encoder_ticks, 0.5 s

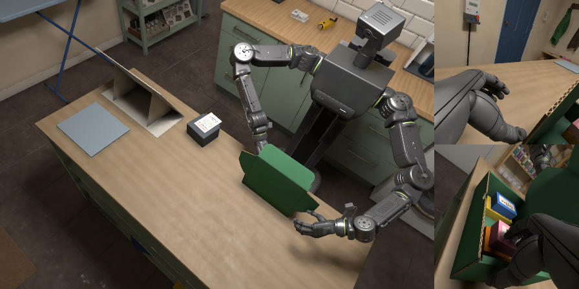R joints 94 49 -119 111 82 -18 -4, 488 -91 906, 12 12 -98, 40 90 16, 59, tips 13 4 105, 17 75 105, 3 75 105, -11 75 102, -23 77 91. L joints 71 43 -78 62 140 -46 -10, 637 164 980, -21 -79 -57, -96 28 -3, 58, tips 12 -4 105, 18 -75 105, 4 -75 106, -11 -76 102, -23 -74 92. Torso joints 731. Base. Camera 1200 66 1918, -51 -30 -81, -63 77 12
3120,2605,693,3308,2986,1840,2002,59,13,4,105,17,75,105,3,75,105,-11,75,102,-23,77,91,2850,2543,1158,2758,3642,1523,1937,58,12,-4,105,18,-75,105,4,-75,106,-11,-76,102,-23,-74,92,731,0,0,2048

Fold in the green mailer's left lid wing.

3118,2598,689,3300,2989,1832,2002,58,13,3,105,18,74,105,3,73,106,-11,76,102,-23,77,91,2853,2635,1128,2991,3586,1650,2040,59,13,-2,105,18,-75,105,4,-75,106,-10,-76,102,-24,-77,91,730,0,0,2048
